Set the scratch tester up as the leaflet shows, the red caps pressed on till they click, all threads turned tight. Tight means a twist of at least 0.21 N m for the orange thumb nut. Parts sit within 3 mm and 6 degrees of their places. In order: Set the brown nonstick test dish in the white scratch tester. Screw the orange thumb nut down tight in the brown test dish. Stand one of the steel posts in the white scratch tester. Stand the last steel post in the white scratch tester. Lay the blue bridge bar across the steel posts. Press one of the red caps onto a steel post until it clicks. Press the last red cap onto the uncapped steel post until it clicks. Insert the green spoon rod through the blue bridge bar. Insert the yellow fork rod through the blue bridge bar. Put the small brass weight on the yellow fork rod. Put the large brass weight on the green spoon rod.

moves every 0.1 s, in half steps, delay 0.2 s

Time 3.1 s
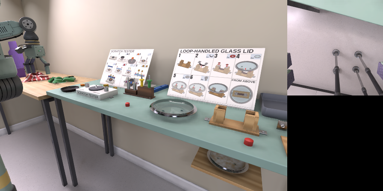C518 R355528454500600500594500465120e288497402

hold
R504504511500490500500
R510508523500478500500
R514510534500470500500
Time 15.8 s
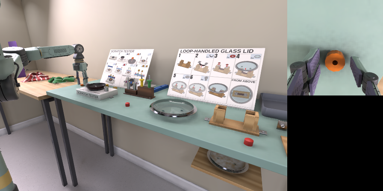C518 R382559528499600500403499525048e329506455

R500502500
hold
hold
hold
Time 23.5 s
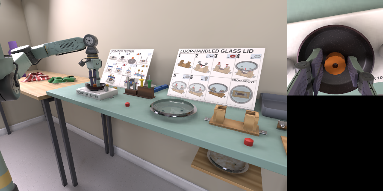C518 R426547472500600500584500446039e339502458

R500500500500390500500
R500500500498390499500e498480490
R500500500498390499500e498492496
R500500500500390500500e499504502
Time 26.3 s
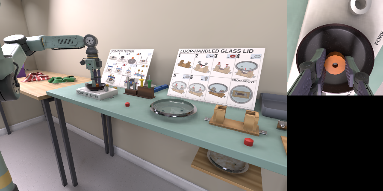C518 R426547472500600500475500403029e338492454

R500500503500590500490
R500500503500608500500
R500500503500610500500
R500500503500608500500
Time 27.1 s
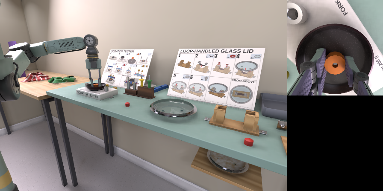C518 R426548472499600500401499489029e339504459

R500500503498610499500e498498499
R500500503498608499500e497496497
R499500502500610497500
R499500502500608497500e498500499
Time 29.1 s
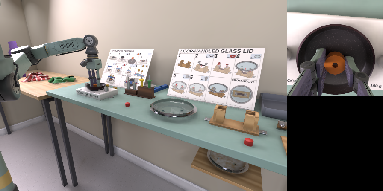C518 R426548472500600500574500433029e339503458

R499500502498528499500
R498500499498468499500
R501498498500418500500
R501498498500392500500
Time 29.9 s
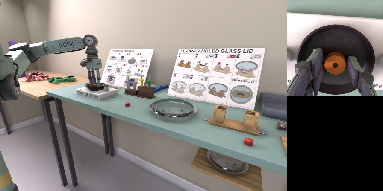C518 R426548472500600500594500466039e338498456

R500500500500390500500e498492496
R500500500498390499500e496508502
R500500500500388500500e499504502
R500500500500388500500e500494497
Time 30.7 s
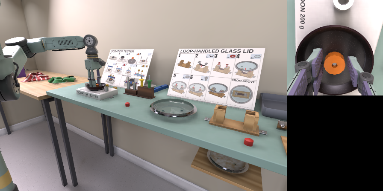C518 R426548472500600500528500596039e338495455

R500500500500390500500e502502501
R500500500500388500500e500500500
R500500500500392500500e502502501
R500500500499390502500e500498500
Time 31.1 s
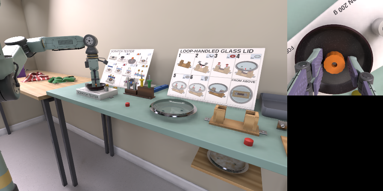C518 R426547472500600501450500587039e338495455

R500500500500390500500e499504502
R500500500500392500500e500502500
R500500500500388500500e500494497
R500500500500388500500e500500500
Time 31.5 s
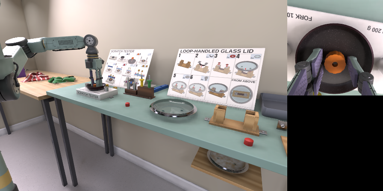C518 R426548472500600501403500524039e338495455

R500500500500392500500e500500500
R500500500500390500500e500508503
R500500500500390500500
R500500500500392500500
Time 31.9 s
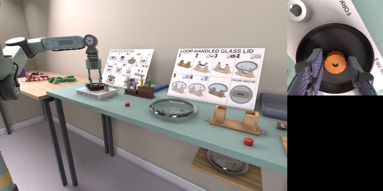C518 R426548472500600500416500445039e338495455

R500500500500396500482e501466486
R500500500498440499500
R500500500498486499500
hold
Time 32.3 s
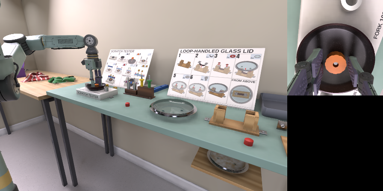C518 R426548472500600500476500403036e338490453

hold
hold
hold
R500500503502546501500
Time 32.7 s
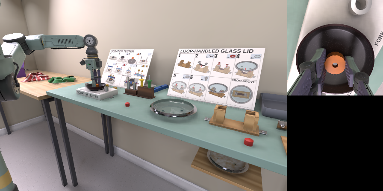C518 R426548472500600500476500403029e338490453

R499500502502590501500
R499500502500608500500
R499500502500608500500
R500500503501606498500
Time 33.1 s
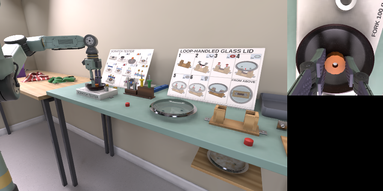C518 R426548472500600500438500421029e338495455

R500500503501610498500e503542515
R500500503501608498500
R500500503501610498500e501518506
R500500503501608498500e497502500
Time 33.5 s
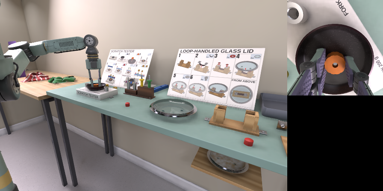C518 R426548472499600500401499488029e339503458

R500500503501608498500
R500500503501608498500e497496497
R500500503500608500500
R500500503498608499500e499508502
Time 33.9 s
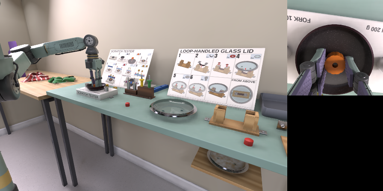C518 R426548472499600500422499563029e339503458

R500500503500608497500e497496497
R500500503500608497500
R500500503500606500500e502502501
R500500503500610500500e498496499
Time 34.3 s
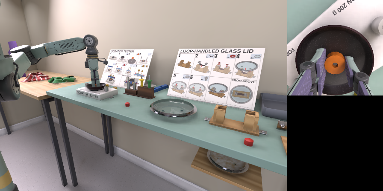C518 R426548472500600500490500599029e338504458

R500500503500608500500
R500500503500610500500e498498499
R500500503500608500500e498498499
R500500503500606500500e499506502
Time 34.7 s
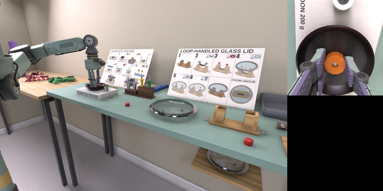C518 R426548472500600500565500576029e339504459

R500500503500608500500e498496499
R502500501500608500500
R502500501498608499500e498498499
R499500502498608499500e497494497
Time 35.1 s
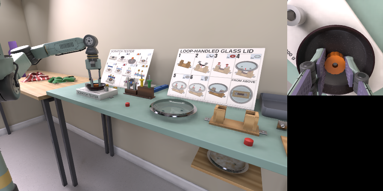C518 R426548472500600500600500507029e339504459

R499500502501608498500
R499500502501608498500
R499500502498600499510
R499500502500572500500
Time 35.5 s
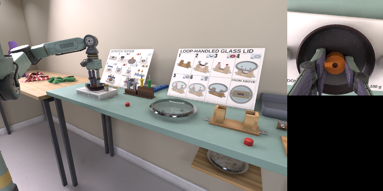C518 R426548472500600500576500435029e339506459

R500500500500528500500e498496499
R501500498500466500500e491454485
R500500500500416500500
R500500500500394500500
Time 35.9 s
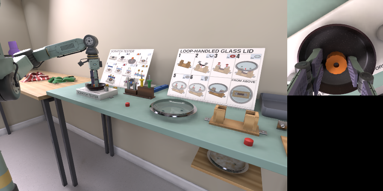C518 R426548472500600500546500411039e339505459

R500500500500390500500
R500500500500390500500
R501498498501390498500
R500500500500390500500e496484492
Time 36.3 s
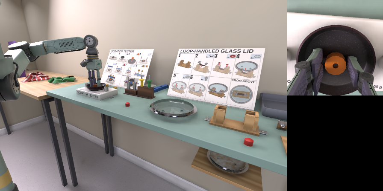C518 R426548472500600500595500468039e338497456

R500500500500390500500e495496496
R500500500500390500500e499506502
R500498500500392500500e500502500
R500500500500388500500e500508503
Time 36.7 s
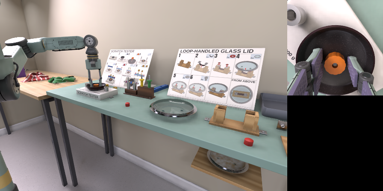C518 R426548472500600500589500546039e338494455

R500500500500390500500
R500500500500390500500e499502502
R500500500500388500500e500500500
R500502500500390500500e500506503
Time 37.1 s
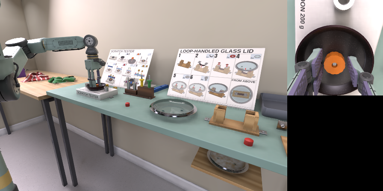C518 R426548472500600500527500596039e338494455

R500500500500390500500e500498500
R500498500500392500500e500500500
R500500500500392500500e500500500
R500500500500390500500e500494497
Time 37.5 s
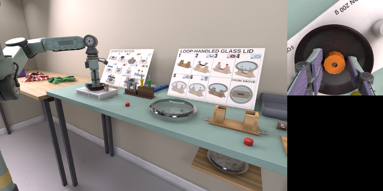C518 R426548472500600501449500586039e338495455

R500500500500390500500e500500500
R500500500500390500500e500500500
R500500500500392500500e500506503
R500500500500390500500
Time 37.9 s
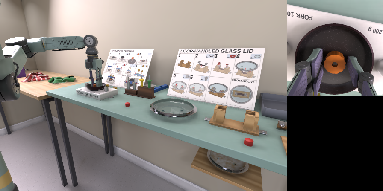C518 R426548472500600501402500521039e338494455

R500500500500390500500e502502501
R500500500500390500500e500500500
R500502500498390499500e499504502
R500500500500388500500e500498500
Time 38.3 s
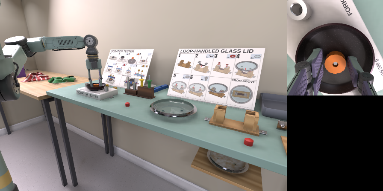C518 R426548472500600501417500444039e338494455

R500500500500398500482
R500500500500442500500
R500500500500488500500
R500500500
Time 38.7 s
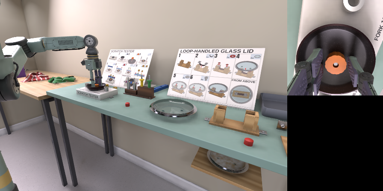C518 R426548472500600500478500403035e338492454

hold
hold
R500500503500546500500
R500500503500590500500
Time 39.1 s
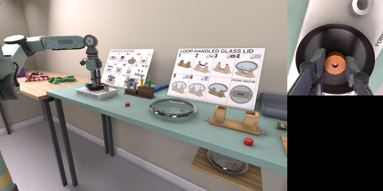C518 R426548472500600500478500402029e338492454

R500500503500608500500e502542517
R500500503500608500500
R500500503500610500500
R500500503500612500500
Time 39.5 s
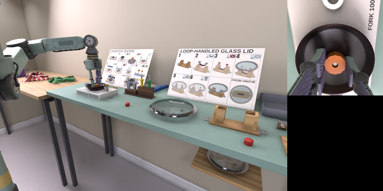C518 R426548472500600500426500433029e338499457

R500500503500610500500e502518507
R500500503500608500500e499506502
R500500503500612500500
R500500503500612500500e498498499
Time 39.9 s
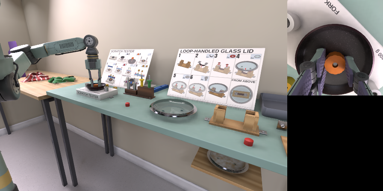C518 R426548472500600500400500506029e339503459

R500500503500612500500
R500500503500610500500e499506502
R500500503498612499500e497494497
R500500503498610499500
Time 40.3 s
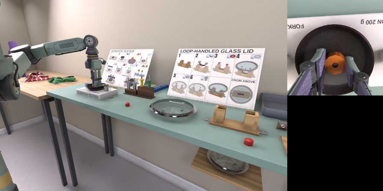C518 R426548472499600500435499576029e339505459

R500500503498610499500e497504500
R500500503498610499500e498498499
R500500503498610499500
R500500503500610500500e498498499
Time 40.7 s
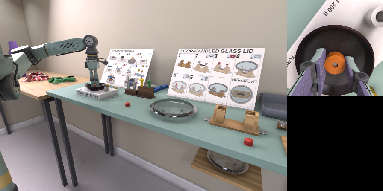C518 R426548472500600500510500600029e339504459

R500500503500612500500e498496499
R500500503500610500500e497492497
R500500503500610500500e498496499
R500500503500612500500
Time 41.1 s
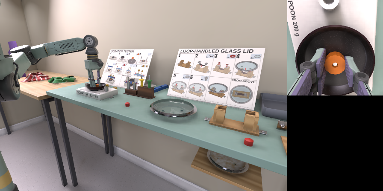C518 R426548472500600500578500562029e339504459

R500500503500610500500e498498499
R500500503500610500500e497494497
R500500503500608497500e502504501
R500500503498608499500e498498499
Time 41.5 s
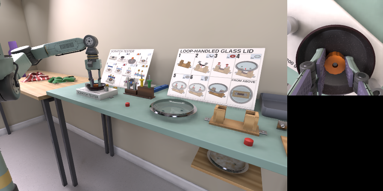C518 R426548472500600500599500486029e339504458

R500500503500610497500
R500500503500602497510
R500500503498570499500
R500500500500528500500
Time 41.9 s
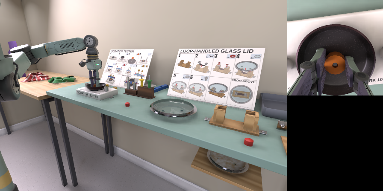C518 R426548472500600500560500420029e339506459

R501500498500470500500
R500500500500422500500e490472490
R500500500500400500500
R498500499500400500500
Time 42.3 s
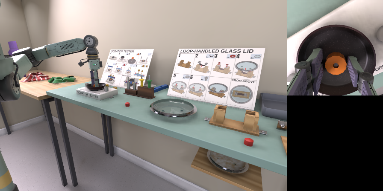C518 R427548472500600500557500418039e339504459

R500500500500398500500
R500500500500396500500
R500500500500396500500
R500500500500398500500e496482492
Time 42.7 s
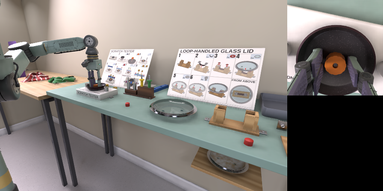C518 R426548472500600500598500479039e338497456

R500500500500396500500e497496497
R500500500498398499500
R500500500500396500500e497502500
R500498500500398500500
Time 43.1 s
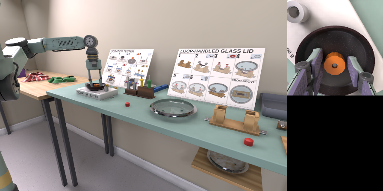C518 R426548472500600500585500553039e338494455

R500500500500398500500e500506503
R500500500500398500500e500502500
R500500500500396500500e502504501
R500500500500396500500e500500500
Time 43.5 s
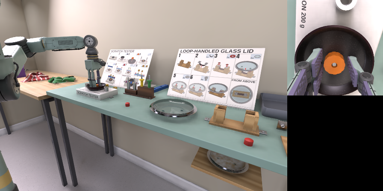C518 R426548472500600500526500596039e338495455

R500500500500396500500e501496498
R500500500500396500500e502502501
R500500500500398500500
R500500500500406500482e502508504
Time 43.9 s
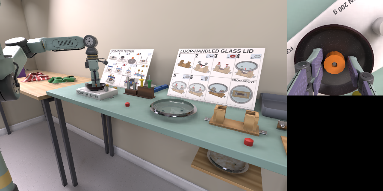C518 R426548472500600500451500587039e338495455

R500500500500446500500
R500502500500488500500e501518508
R500500500
hold
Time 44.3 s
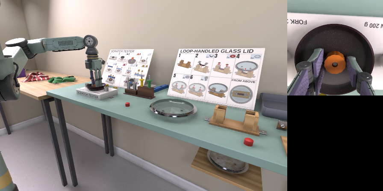C518 R426548472500600501414500551030e338496456

hold
R500500500500544500500
R500500500500586500500
R500500500500602500500
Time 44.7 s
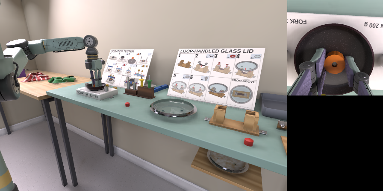C518 R426548472500600501417500556029e338498456

R500500500500604500500
R500500500500602500500
R500500500500604500500e500502500
R497500500500602500500
